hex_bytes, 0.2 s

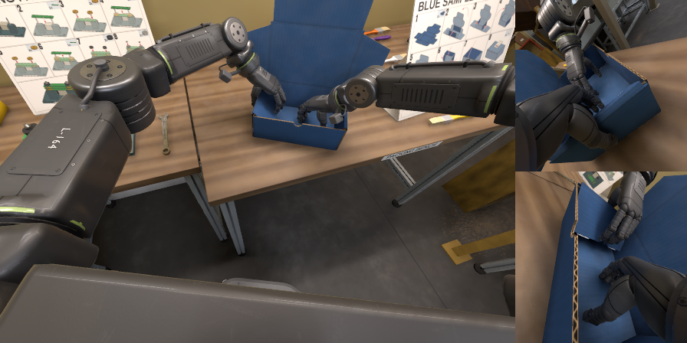R 157 452 453, 0 100 0, -68 0 74, 59, tips 12 3 105, 17 75 105, 3 75 105, -10 76 102, -23 76 91. L 25 420 493, 0 100 0, -98 0 21, 50, tips 13 -10 105, 18 -71 106, 3 -73 105, -10 -70 102, -23 -71 92. Base. Head 6 57. Camera 466, 0 84 54, 100 0 0

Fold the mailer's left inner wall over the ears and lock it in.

8008008008008008004608008008008008008008008008008008008008008008007FD81E82A8008008009088027C97F17FC8237FE80082B7FA80181480080081A802800800800800800
